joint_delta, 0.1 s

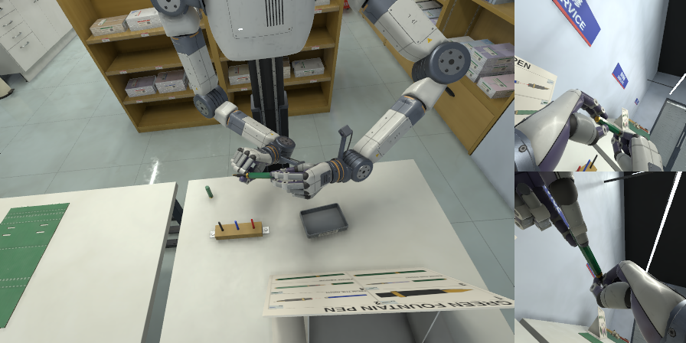R joints -2 0 -50 80 -114 -99 100, 430 -109 201, 70 -67 -23, 15 -18 97, 0, tips 35 63 105, 21 42 64, 6 40 64, -10 38 59, -22 37 55. L joints 43 42 -91 89 36 42 78, 452 4 243, -20 -97 -11, -86 23 -46, 6, tips 15 -36 124, 23 -57 125, 5 -57 125, -9 -40 58, -21 -40 53. Torso joints 908. Base. Camera 863 4 755, -64 -7 -76, 2 99 -11

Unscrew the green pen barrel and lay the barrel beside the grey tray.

R501500501498498499497500t495517478i499500500m500500500r500500500l501500500 L484560550642653230551494t502484495i498508497m500508497r499499499l500499499 B500500500
